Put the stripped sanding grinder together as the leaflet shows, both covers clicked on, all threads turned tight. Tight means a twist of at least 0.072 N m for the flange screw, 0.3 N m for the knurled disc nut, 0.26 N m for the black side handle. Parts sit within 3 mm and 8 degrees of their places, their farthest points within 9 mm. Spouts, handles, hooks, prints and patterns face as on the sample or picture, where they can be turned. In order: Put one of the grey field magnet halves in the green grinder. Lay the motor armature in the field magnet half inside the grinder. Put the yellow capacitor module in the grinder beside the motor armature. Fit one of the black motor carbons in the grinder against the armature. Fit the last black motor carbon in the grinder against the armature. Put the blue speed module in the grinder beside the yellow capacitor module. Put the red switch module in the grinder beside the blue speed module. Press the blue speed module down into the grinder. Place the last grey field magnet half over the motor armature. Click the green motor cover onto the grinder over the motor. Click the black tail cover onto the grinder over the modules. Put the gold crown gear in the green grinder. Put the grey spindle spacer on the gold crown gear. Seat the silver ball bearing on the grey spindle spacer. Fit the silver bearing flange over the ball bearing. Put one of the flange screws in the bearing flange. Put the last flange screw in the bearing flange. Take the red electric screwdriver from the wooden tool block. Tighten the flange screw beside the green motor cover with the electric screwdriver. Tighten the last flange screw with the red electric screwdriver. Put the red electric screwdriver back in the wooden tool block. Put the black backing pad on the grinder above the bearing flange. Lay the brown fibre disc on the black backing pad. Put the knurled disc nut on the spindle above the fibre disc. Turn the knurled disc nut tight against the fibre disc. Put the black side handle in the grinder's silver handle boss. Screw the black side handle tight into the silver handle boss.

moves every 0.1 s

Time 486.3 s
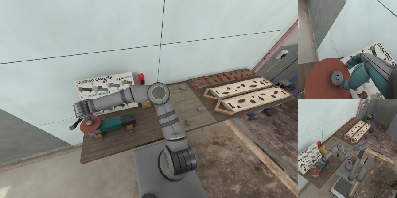C549 R413635323500600500427500568043t504513604i518568606m503568605e511579318

R491499484t507492500
R486499488500498500500t509496501
R484500495t510500501
R483500502t510504501
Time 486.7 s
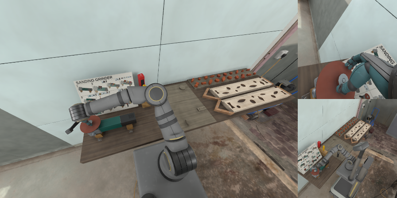C549 R409635320500600500424500566055t509501604i518568606m503568605e507579320

R486500510500499500500t508507501
R490500515t504509500
R497500518500498500500t501511500
R503500519t497512500
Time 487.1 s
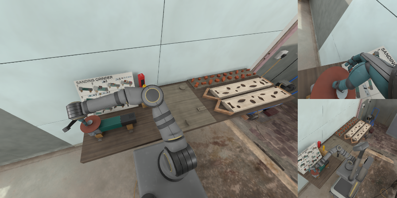C549 R406635322500600500424500565051t521504604i518568606m503568605e505581320

R510500517t495511500
R516500514500498500500t491509500
R519501507t488504500
R520501499t487497501
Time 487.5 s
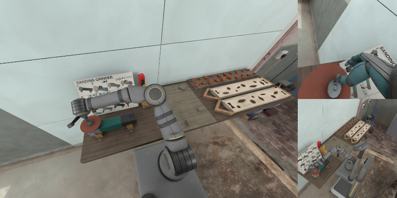C549 R405630326500600500422500563034t520521603i518568606m503568605e505576323

R517501491500498500500t488492501e513496503
R512501485500498500500t491487501e509497502
R505500481500498500500t495485501
R498500481500498500500t500485501
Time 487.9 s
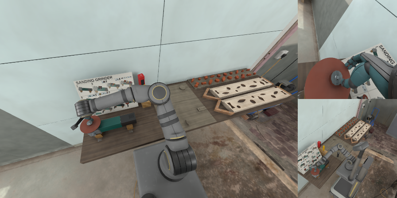C549 R412635322500600500423500564039t504517603i518568606m503568605e512580319

R491500484t504487501
R486500488t508491501
R483500495500499500500t511497501
R483500501t513502501
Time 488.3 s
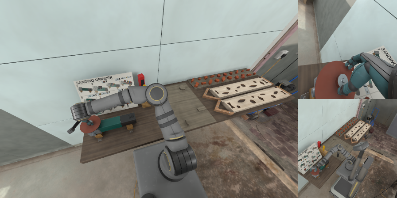C549 R409635320500600500421500561057t503499603i518568606m503568605e508580321

R485500507500498501500t514507501
R487500512t515512501
R489500512t515517501
Rt514523500
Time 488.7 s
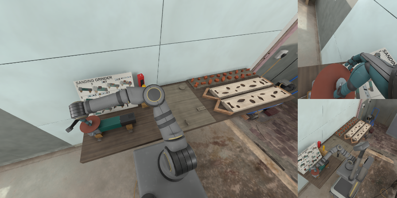C549 R405631325500600500420500560065t509491603i518568606m503568605e503578324

Rt512528500
Rt511532499
Rt510536497
Rt509539495
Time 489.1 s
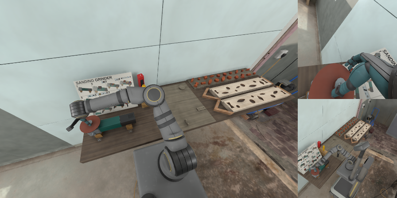C549 R404631325500600500420500560064t516492603i518568606m503568605e503578324

Rt505539495
Rt499525494
R501498500t493494503
R500495500t491484505
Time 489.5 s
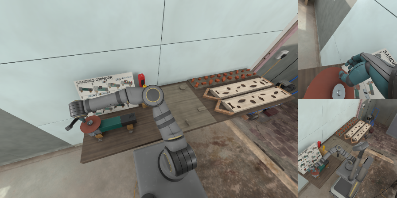C549 R405636322500600500421500561028t521528600i518568606m503568605e506582318

R497492501t492483505
R496490501t495489502
R499489499
R519491491
